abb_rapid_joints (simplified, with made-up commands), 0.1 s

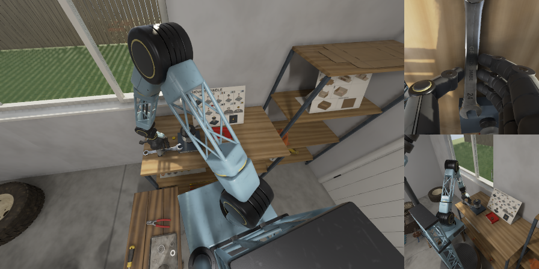R joints -25 39 9 117 -29 29 72, 558 276 34, 5 -13 -99, 97 -22 8, 23, tips 0 -25 175, 30 20 178, 0 21 178, -30 22 178. Torso joints 531. Camera 10 179 854, 57 -20 -80, -33 -94 0
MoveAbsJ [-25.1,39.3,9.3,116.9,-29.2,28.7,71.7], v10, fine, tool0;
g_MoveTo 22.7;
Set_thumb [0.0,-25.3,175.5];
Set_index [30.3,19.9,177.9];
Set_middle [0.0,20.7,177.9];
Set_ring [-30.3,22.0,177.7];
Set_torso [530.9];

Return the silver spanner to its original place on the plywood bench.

MoveAbsJ [-25.0,39.2,9.3,116.9,-29.1,28.8,71.7], v10, fine, tool0;
g_MoveTo 5.4;
Set_thumb [0.0,-12.8,171.7];
Set_index [30.3,13.7,175.9];
Set_middle [0.0,13.4,176.1];
Set_ring [-30.3,15.3,175.8];
